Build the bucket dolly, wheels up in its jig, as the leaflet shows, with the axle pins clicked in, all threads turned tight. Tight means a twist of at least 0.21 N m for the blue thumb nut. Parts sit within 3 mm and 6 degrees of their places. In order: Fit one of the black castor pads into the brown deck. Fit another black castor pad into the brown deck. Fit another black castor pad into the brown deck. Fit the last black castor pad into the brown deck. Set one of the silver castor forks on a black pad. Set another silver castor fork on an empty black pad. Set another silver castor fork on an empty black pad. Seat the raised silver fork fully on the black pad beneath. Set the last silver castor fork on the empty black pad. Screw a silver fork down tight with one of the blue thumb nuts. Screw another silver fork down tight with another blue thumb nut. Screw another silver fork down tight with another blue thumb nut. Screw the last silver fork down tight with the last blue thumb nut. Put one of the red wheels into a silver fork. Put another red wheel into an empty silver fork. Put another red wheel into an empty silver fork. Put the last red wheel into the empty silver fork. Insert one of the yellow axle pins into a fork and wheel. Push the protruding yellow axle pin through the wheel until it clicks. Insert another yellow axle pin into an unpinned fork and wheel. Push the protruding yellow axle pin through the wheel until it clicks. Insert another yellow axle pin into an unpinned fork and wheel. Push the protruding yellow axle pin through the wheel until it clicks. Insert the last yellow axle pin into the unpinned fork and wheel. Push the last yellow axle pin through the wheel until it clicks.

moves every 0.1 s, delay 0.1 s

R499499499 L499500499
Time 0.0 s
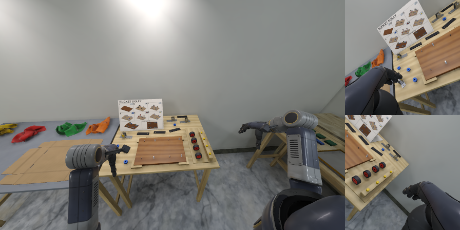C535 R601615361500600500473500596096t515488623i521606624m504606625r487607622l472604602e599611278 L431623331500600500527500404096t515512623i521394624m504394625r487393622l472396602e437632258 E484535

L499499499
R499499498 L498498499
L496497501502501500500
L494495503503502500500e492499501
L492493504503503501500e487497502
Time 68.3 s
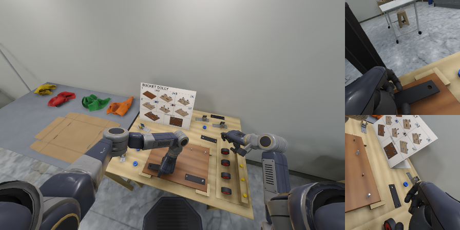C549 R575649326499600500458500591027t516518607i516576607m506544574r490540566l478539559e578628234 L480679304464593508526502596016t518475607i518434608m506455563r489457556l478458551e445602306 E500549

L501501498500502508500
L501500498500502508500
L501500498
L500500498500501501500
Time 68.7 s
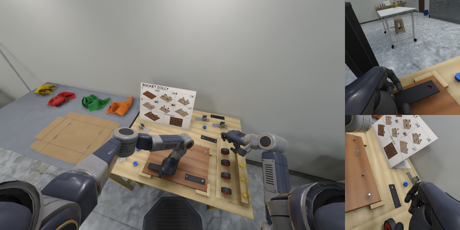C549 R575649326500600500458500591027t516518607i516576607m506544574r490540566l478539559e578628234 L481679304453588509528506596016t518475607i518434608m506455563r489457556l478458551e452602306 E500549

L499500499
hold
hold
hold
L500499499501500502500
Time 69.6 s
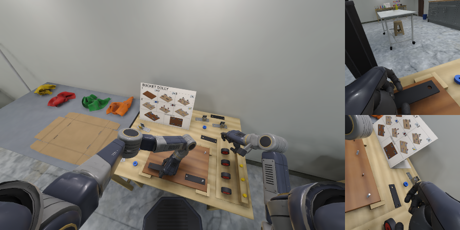C549 R575649326499600500458500591027t516518607i516576607m506544574r490540566l478539559e578628234 L481679304450586510528506596016t518475608i518434608m506455563r489457556l478458551e455602305 E500549

L498504500
L499506499
L499506498
L499509498
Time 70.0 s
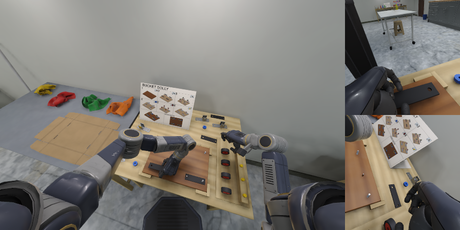C549 R575649326500600500458500591027t516518607i516576607m506544574r490540566l478539559e578628234 L481680304449586510528506596016t518475607i518433608m506455563r489457556l478458551e456603305 E500549

L499511499
L499512499500500500500
L499512500
L499509501t501493498i501508498
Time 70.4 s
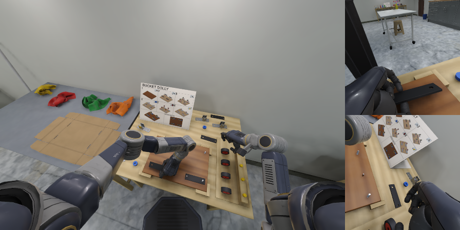C549 R575649327499600500458500591027t516518607i516576607m506544574r490540566l478539559e578628235 L481683304449586509528506596005t517467604i519440604m507454560r489457556l478458551e457604304 E500549

L500509502
Lt501496498i500506499
hold
Lt501492497i501509498
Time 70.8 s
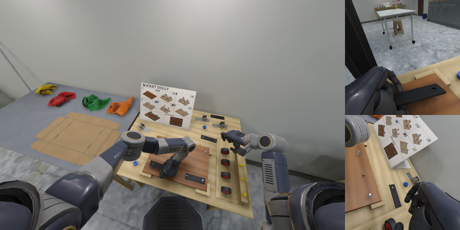C549 R575649327500600500458500591027t516518607i516576607m506544574r490540566l478539559e579629235 L481684304451586510529506596002t517465604i519442605m507454559r489457556l478458551e457604304 E500549

Li502510498
L499506503t502492497i502510497
L499502503t502491496i501509496
L499499503t502491496i500508497
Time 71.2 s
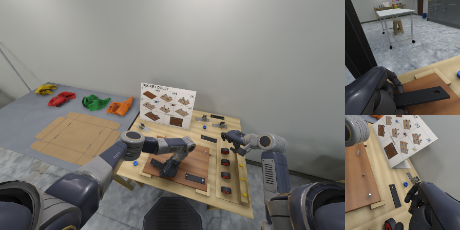C549 R575649327500600500458500591027t516518607i516576607m506544574r490540566l478539559e579629235 L482684304451587510529505596000t517463605i520447605m507454560r489457556l478458551e457604305 E500549

L499495502t502491496i501507497e503495503
L498492501t502491496i501507497
L498491500i502508496
L499491498t501491496
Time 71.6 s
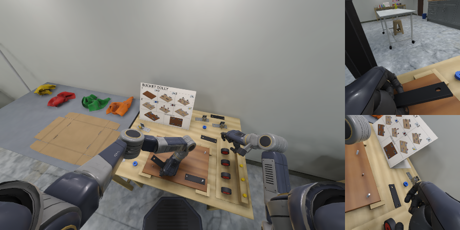C549 R575649326499600500458500591027t516518607i516576607m506544574r490540566l478539559e578628234 L481681304450586510528505596000t518460604i521450605m506455562r489457556l478458551e456602305 E500549

L499490498i500508496
L499491499t502490495i502509495
L499494500
Lt502489494i502510494
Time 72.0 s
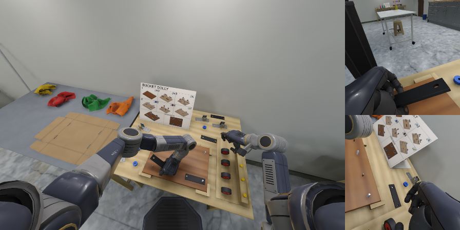C549 R575649326499600500458500591027t516518607i516576607m506544574r490540566l478539559e578628234 L481678304450586510528506596000t517460605i520450607m506455563r489457556l478458551e454601306 E500549

hold
hold
L504500505499500494500
L509500512498500488500
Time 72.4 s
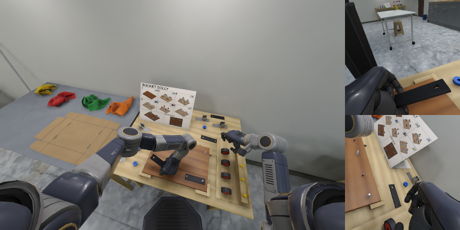C549 R575649326499600500458500591027t516518607i516576607m506544574r490540566l478539559e578628234 L481678304450586509528506596000t517460606i519450607m506455563r489457556l478458551e454601306 E500549

L511499516497500486500
L511499515497500486500
L512500515498500485500
L511500515498501485500
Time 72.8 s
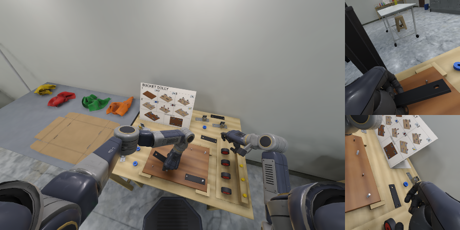C549 R575649326499600500458500591027t516518607i516576607m506544574r490540566l478539559e578628234 L487678311469595505529504596000t517460606i519450607m506455563r489457556l478458551e451600307 E500549

L511500515498501486500
L511500515498500486500
L511500515497500485500e498496503
L510501514497500486500
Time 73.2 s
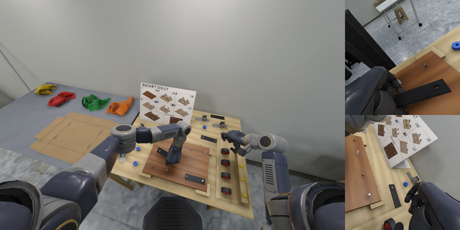C549 R575649326499600500458500591027t516518607i516576607m506544574r490540566l478539559e578629234 L494678318491600502530501595000t517460606i519450607m506455563r489457556l478458551e449598308 E500549

L506506508499500492500
L501511501
L499512499
L499511499
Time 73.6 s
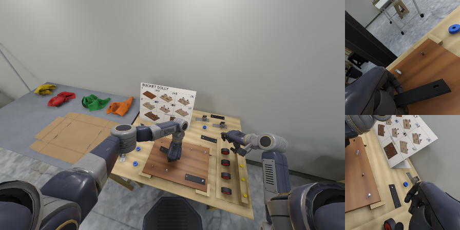C549 R575649326499600500458500591027t516518607i516576607m506544574r490540566l478539559e578628234 L496682321501600500530500595000t517460606i519450607m506455563r489457556l478458551e451599307 E500549

L499509499
L499506499
L499504499
L499502499
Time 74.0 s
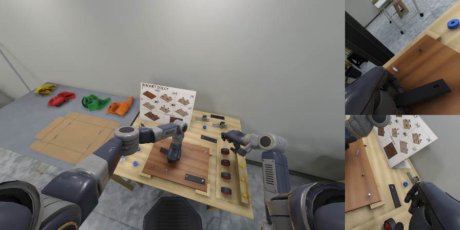C549 R575649326499600500458500591027t516518607i516576607m506544574r490540566l478539559e578628234 L496685321501600500530500595000t517460606i519450607m506455563r489457556l478458551e453601306 E500549

hold
hold
Lt502491495i502507495m500500501r500500501
Lt500503500i499493500m500500502r501502504l500500502
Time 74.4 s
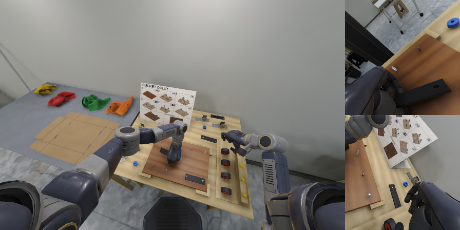C549 R575649326499600500458500591027t516518607i516576607m506544574r490540566l478539559e578628234 L496686321501600500530500595000t517460606i519450607m506455563r489457556l478458551e453601306 E500549

Lt498517502i497480501m500501506r501503508l501503505
L499500499t498523502i497477501m500501510r500501505l501503507
Li498482501m500501508r500500503
Lt500511500i499489500m500500505r500500502l501500504
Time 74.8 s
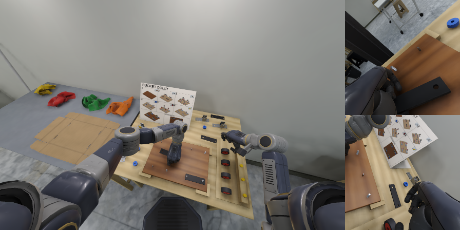C549 R575649326499600500458500591027t516518607i516576607m506544574r490540566l478539559e578628234 L496686321501600500530500595023t515480607i517428607m506456572r490459563l478461558e453601306 E500549

Lt500506500i499492500m500500502r500501503
Lt500504499i499494500r500500502
Lt500503499i499496500
Li500499500r500500501
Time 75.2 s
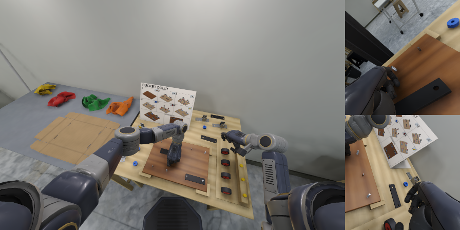C549 R575649326499600500458500591027t516518607i516576607m506544574r490540566l478539559e578628234 L496686321501600500530500595032t515485607i516420607m506456574r490460565l479461560e453601306 E500549

Lt501502499i500501500
L499500499
Li500502500
hold
Lt501501499
Lt501509508i499492512
L499499499t501517516i499483518
L500499499t499522516i499483517
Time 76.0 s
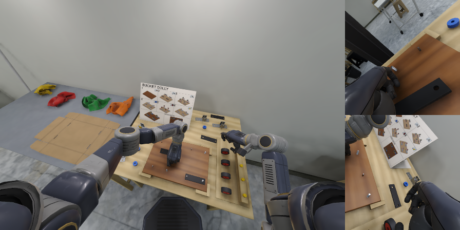C549 R575649326499600500458500591027t516518607i516576607m506544574r490540566l478539559e578628234 L496685321501600500530500595034t516488612i516422613m506456574r490460566l479461560e453600307 E500549

L501505497t496514508i500481509
L501511496t500505502i501481503
L502511495t500498500i500476499
L501510493i499475497
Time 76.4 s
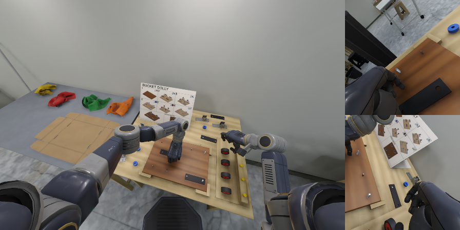C549 R575650327499600500458500591027t516518607i516576607m506544574r490540566l478539559e578629234 L497681322500600498530502595052t515505624i517421628m506456574r490460566l479461560e454599308 E500549

L501509493i499475495
L501505496t499496501i499491497
L501502497t499487502i499509502m500500498r500500498l500500498
L502501497t499477502i500521504m500500497r500500497l500500497
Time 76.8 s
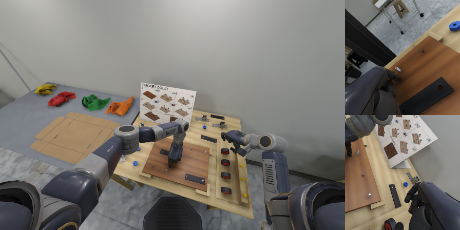C549 R575649327500600500458500591027t516518607i516576607m506544574r490540566l478539559e579628235 L498682321500600501530499595065t516507624i516397625m506456574r490460566l479461560e453599308 E500549

L502501497t500474502i500524504m500500497r500500497
Li501517502m500500497r500500497l501500497
L499503498t500486499i500510500m500500497r500500497
Lt500493499i500507500m500500497r500500497l501499498
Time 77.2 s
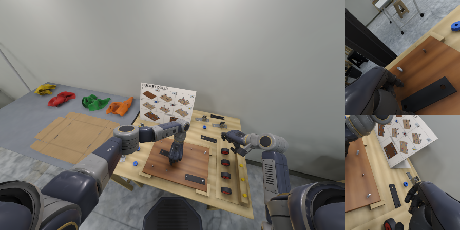C549 R575649327499600500458500591027t516518607i516576607m506544574r490540566l478539559e578628235 L499681321500600500530500595035t516486626i516416629m506456570r490460562l479461556e453599308 E500549

Lt500499500i500506499m500500497r500500497l500500498
L500504500t499508501i500501499m500500497l500500498
Lt499512500i500498499m500500497r500499497l500500498
Lt499515500i500494499m500500497l500499498
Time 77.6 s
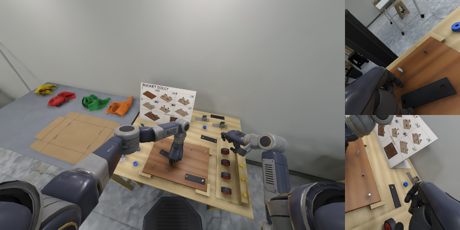C549 R575649327499600500458500591027t516518607i516576607m506544574r490540566l478539559e578628235 L499681320500600500530500595030t516481626i515417628m506456566r491460559l479460554e453599308 E500549

L499501500t499503499i500501499m500499499r499498499l500499499
L499495499t501487498i501511499l500499500
L496488500500501499500t501482498i501515499m500499500r499498499l500499499
L491482503500504500500t501486496i501513498m500500499r500499499
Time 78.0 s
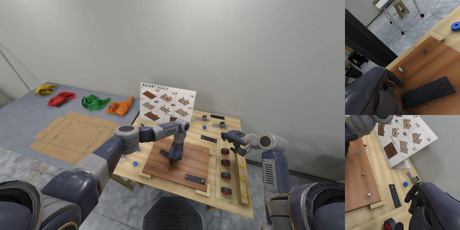C549 R575649326499600500458500591027t516518607i516576607m506544574r490540566l478539559e578628234 L499680320501600500530500595029t516482625i516422626m506455564r490458557l479459552e451599308 E500549

L486485507501508500500t499515497i499487497m500501510r500502509l500502507e492489507
L482493510501510500500t499514492i499491484
L483501509500510500500t500507485i500496483
L487506507500508501500t501496486i501505487r500500502
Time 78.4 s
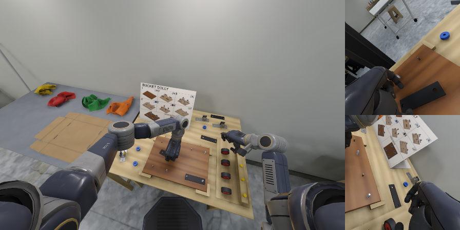C549 R575649326500600500458500591027t516518607i516576607m506544574r490540566l478539559e578628234 L493675324501600501542499591034t515487618i515421616m506457573r490460565l478461558e448596310 E500549

L493506503500505501500t499498497i500500501
L497503500t500493498i501506498m500500497r500500497l501500498
L498500499500501500500t500499499i500498500m499500500r501500500l501500500
Lt500498499i500502498m500500499r500500499l501500500
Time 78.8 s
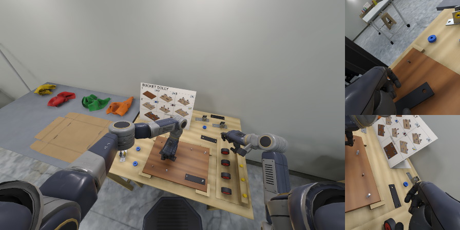C549 R575649326499600500458500591027t516518607i516576607m506544574r490540566l478539559e578628234 L490677326500600500547500588025t516481609i516426609m506456573r490460565l479461558e449596310 E500549

Lt500503498i500499499m500500502r500500502l500500502
Lt500502500i501503498m500500501r500500501l500500501
L499501499t500497499i501506497m500500498r500499498l500500498
L499507499t500499499i499499500m500500501r499500500l501500500
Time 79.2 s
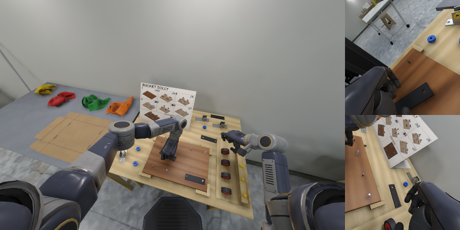C549 R575649326499600500458500591027t516518607i516576607m506544574r490540566l478539559e578628234 L490677326500600500548500588026t516482608i517426607m506456574r490460566l479461559e449596310 E500549

L500514498i499497501m500500501r500500501l500500501
L500515498
L500514499
L499511499
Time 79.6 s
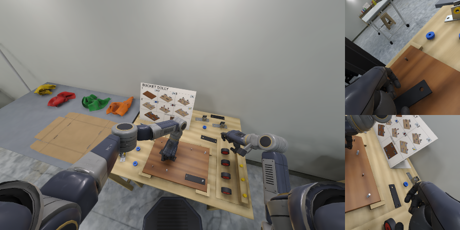C549 R575649326499600500458500591027t516518607i516576607m506544574r490540566l478539559e578628234 L490683326500600500548500588026t516481607i516425608m506456574r490460566l479461560e453598308 E500549

L499508499
hold
hold
hold
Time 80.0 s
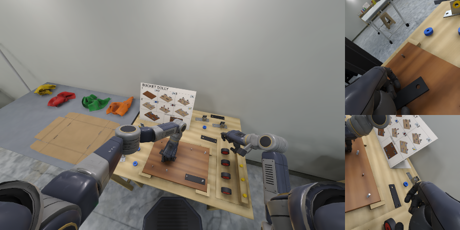C549 R575649326499600500458500591027t516518607i516576607m506544574r490540566l478539559e578628234 L490686326500600500548500588026t516481607i516425608m506456574r490460566l479461560e454599307 E500549

Lt501495500i501505500
hold
Li501505500
Li500505500
Li500505500
